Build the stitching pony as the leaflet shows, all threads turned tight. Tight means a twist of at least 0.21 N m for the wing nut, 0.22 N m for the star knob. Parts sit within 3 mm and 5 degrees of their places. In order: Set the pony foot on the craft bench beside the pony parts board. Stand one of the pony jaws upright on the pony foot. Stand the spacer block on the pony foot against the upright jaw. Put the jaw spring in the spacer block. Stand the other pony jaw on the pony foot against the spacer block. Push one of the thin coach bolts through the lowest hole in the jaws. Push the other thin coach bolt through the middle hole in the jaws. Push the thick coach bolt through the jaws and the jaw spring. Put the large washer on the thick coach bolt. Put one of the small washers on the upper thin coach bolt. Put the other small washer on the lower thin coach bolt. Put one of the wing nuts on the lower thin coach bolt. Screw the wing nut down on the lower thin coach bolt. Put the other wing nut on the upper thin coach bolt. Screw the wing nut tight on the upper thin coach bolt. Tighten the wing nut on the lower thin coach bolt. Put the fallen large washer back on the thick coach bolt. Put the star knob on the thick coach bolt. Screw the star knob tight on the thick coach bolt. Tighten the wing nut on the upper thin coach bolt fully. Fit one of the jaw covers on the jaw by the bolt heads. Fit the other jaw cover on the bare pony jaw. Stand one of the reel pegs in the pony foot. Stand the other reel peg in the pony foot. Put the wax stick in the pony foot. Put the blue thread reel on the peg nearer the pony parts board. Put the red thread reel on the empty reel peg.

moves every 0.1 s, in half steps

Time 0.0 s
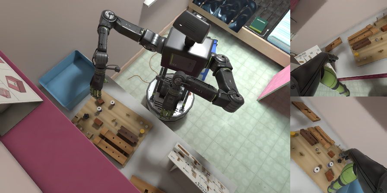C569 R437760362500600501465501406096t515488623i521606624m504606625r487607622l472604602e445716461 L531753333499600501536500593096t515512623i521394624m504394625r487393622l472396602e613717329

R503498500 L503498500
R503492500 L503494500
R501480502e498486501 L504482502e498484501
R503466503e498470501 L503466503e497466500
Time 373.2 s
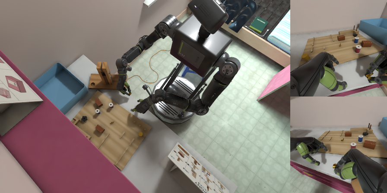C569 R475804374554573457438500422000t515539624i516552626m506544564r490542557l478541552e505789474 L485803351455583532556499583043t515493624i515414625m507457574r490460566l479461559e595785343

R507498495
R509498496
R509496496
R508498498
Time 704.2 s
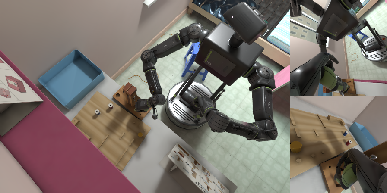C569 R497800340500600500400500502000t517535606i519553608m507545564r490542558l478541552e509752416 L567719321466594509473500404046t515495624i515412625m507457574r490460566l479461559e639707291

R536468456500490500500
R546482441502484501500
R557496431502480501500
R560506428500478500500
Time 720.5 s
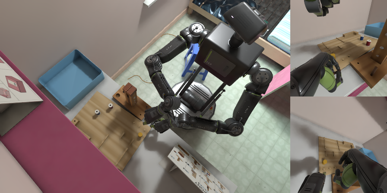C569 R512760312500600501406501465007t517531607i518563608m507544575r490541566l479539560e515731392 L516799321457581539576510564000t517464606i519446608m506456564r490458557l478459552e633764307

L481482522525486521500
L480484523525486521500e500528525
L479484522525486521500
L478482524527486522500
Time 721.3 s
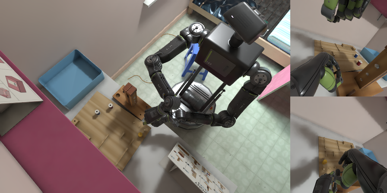C569 R512761312500600501406501465007t517531607i518563608m507544575r490541566l479539560e515731392 L505791331428545553560502580000t517464606i519446608m506456564r490458557l478459552e631778322

L472486521524488522500
L473488520526488523500
L474492518525490525500
L476496514523490524500e478516552
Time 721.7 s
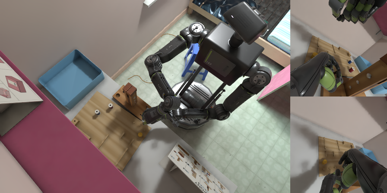C569 R512760312500600501406501465007t517531607i518563608m507544575r490541566l479539560e515731392 L498789335418521553553496585000t517464606i519446608m506456564r490458557l478459552e627784335

L478500511521488523500e479512550
L483506506521490523500
L487514507515492518500
L492520507509494512500t501498500i501505497
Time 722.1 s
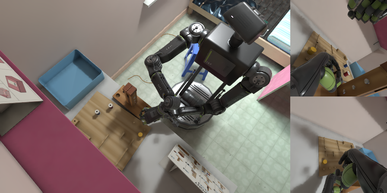C569 R512761312500600501406501465007t517531607i518563608m507544575r490541566l479539560e515731392 L494791336413502549548492587000t517464606i519446608m506456564r490458557l478459552e623786345

L496512507
hold
hold
L503498499
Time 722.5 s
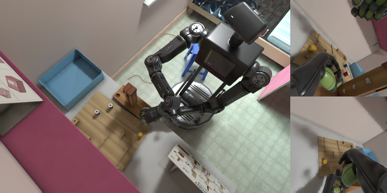C569 R512760312500600501406501465007t517531607i518563608m507544575r490541566l479539560e515731392 L494792337412500548548492588000t518464607i520447608m506456564r490458557l478459552e622787348

R503496504499500502500
R497490510495498509500
R491486520491498516500
R489492544486496522500e468506549
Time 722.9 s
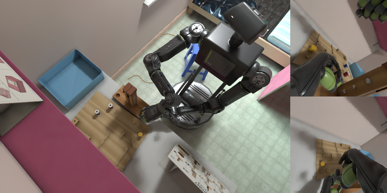C569 R510759315492600496407491464007t517531607i518563608m507544575r490541566l479539560e513731395 L494792336412500548548492588000t518465607i520447608m506456564r490458557l478459552e622786348

R492502569484496525500e460516572
R496516587485496524500e461524583
R500530591487496523500e466526586
R502540592489496519500
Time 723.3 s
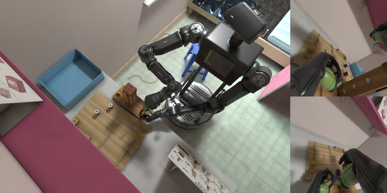C569 R509763333475596484412471463007t517531607i518563608m507544575r490541566l479539560e505735412 L493792337412501548548492588000t518465607i520447608m506456564r490458557l478459552e622787348

R504544589491496516500
R503550586494496515500
R502554583494496515500
R501558581495498513500
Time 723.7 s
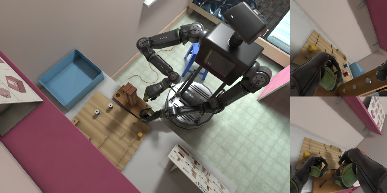C569 R508775352465591478417459462007t517531607i518563608m507544575r490541566l479539560e502742432 L493792337412501548548492588000t518465607i520447608m506456564r490458557l478459552e622787347

R499560580495498513500e502516583
R495560575495496513500e506510584
R492564573495496513500e509508583
R487566573495496513500
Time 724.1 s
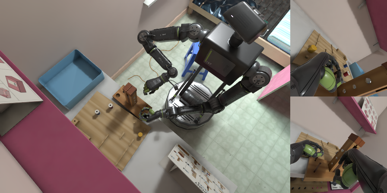C569 R507788368457586474422450462007t517531607i518563608m507544575r490541566l479539560e503745450 L494792337412501548548492588000t518465607i520447608m506456564r490458557l478459552e622786347

R479562571495498513500
R466552570497498514500
R452542567497496514500
R439518560498496512500
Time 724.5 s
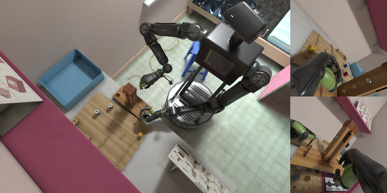C569 R498799383449581470429441462007t517531607i518563608m507544575r490541566l479539560e507743466 L494792337412501548548492588000t518465607i520447608m506456564r490458557l478459552e622786347

R431494551499496511500
R439480537500498509500
R455478523499500506500
R478484511500500504500 Lt500496498
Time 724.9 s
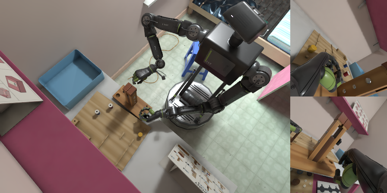C569 R485796390445578469433437461007t517531607i518563608m507544575r490541566l479539560e510735477 L493792337412500548548492588000t518465607i520447608m506456564r490458557l478459552e622786347

hold
hold
hold
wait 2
R504496497
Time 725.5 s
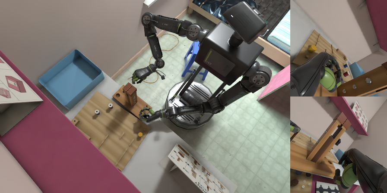C569 R485796390445577469433437461007t517531607i518563608m507544575r490541566l479539560e510734477 L494792337412501548548492588000t518464606i520447608m506456564r490458557l478459552e622786347

hold
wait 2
L502498501502500501500
L500500500505500503500
L500500500504500505500
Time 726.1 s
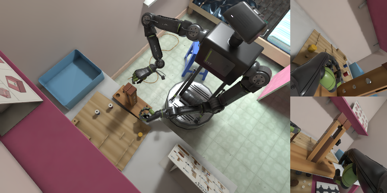C569 R485795390445577469433437461007t517531607i518563608m507544575r490541566l479539560e510734477 L493792337412499548548490587000t518464606i520447608m506456564r490458557l478459552e622786347

L500500500504500505500
L502504501
L503506499502500501500
hold
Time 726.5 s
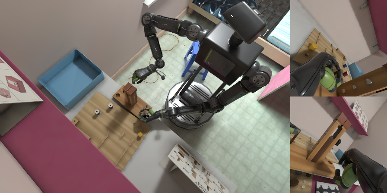C569 R485795390445577469433437461007t517531607i518563608m507544575r490541566l479539560e510734477 L493793337412496548548489587000t518464606i520447608m506456564r490458557l478459552e621786348

L503500499
hold
hold
L503496499497500501500
L503496499496500503500
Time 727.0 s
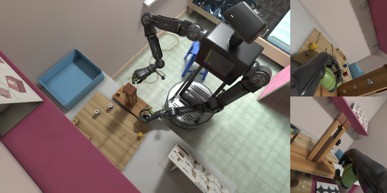C569 R485795390445577469433437461007t517531607i518563608m507544575r490541566l479539560e510734477 L493793337412496548548490587000t518464606i520447608m506456564r490458557l478459552e621786348

L501498498495500504500
L500498500494500503500
L501500498
L503502499496498503500
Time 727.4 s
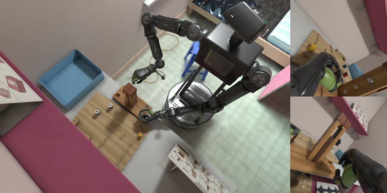C569 R485795390445577469433437461007t517531607i518563608m507544575r490541566l479539560e510734477 L493794336412496548548494588000t518464606i520447608m506456564r490458557l478459552e620785348

hold
hold
hold
hold
L501500498502502501500
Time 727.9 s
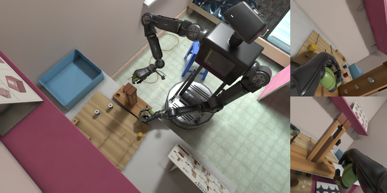C569 R485795390445577469433437461007t517531607i518563608m507544575r490541566l479539560e510734477 L493794336412496547547495588000t518464606i520447608m506456564r490458557l478459552e620786348

L501502498
hold
L502500501
L504502502e498496492
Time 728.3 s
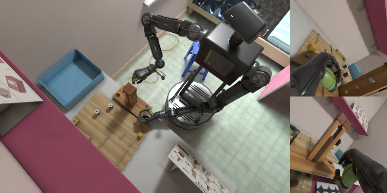C569 R485795390445577469433437461007t517531607i518563608m507544575r490541566l479539560e510734477 L492795336412495548548495588000t518464606i520447608m506456564r490458557l478459552e620785348

L504502502e498496492
L504504497
L503502499
hold
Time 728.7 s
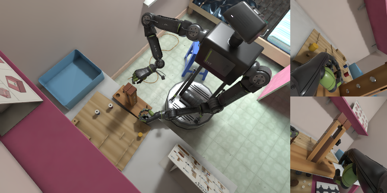C569 R485795390445577469433437461007t517531607i518563608m507544575r490541566l479539560e510734477 L493796336412495548548495588000t518464606i520447608m506456564r490458557l478459552e620785346

hold
L503500499
L503502499
L503502499
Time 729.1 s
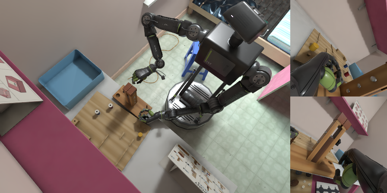C569 R485795390445577469433437461007t517531607i518563608m507544575r490541566l479539560e510734477 L493797336412495548548495588000t518464606i520447608m506456564r490458557l478459552e619784346

L502502501
hold
hold
L503500499t501497499i500503498e498496492
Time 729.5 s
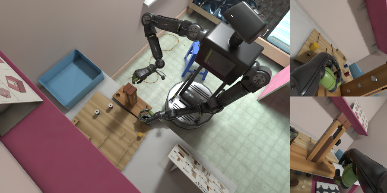C569 R485795390445577469433437461007t517531607i518563608m507544575r490541566l479539560e510734477 L493797336412495548548495588000t518464606i520447608m506456564r490458557l479459552e619784346

L503502499m500500501r500500501l500500501e499496490
L502502501m500500502r500500502l500501501
Li500503498
Lt500497499m500500502l500501501
Lm500500501
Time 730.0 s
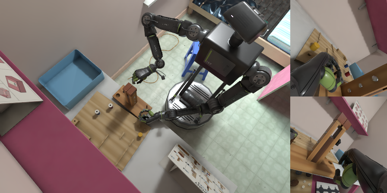C569 R485795390445577469433437461007t517531607i518563608m507544575r490541566l479539560e510734477 L493798336412496548548495588000t518464606i519446608m506456566r490458559l479460553e619784345

hold
Lt500499500i500501500m500500499
Lt500501500i500499500
Lt500504501i499497500
